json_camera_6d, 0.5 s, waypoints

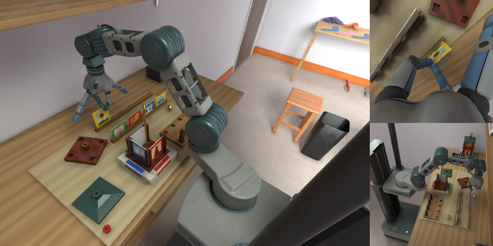R -341 -69 830, -10 74 66, -83 -43 36, 0, tips 0 -8 157, 126 0 136, 0 9 157, -124 0 137. Base. Camera 655, 8 -72 -68
{"arm": {"position": [-0.341, -0.069, 0.830], "rotation": [-0.550, 0.517, -0.655, -0.829, -0.429, 0.358], "gripper": 0.000, "thumb": [0.000, -0.008, 0.157], "index": [0.126, 0.000, 0.136], "middle": [0.000, 0.009, 0.157], "ring": [-0.124, 0.000, 0.137]}, "base": [0.000, 0.000, 0.000]}

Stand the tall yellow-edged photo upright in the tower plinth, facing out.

{"arm": {"position": [-0.285, -0.078, 0.738], "rotation": [-0.031, 0.682, -0.731, -0.997, -0.075, -0.028], "gripper": 0.000, "thumb": [0.000, -0.002, 0.154], "index": [0.126, 0.000, 0.136], "middle": [0.000, 0.000, 0.152], "ring": [-0.126, 0.000, 0.136]}, "base": [0.000, 0.000, 0.000]}
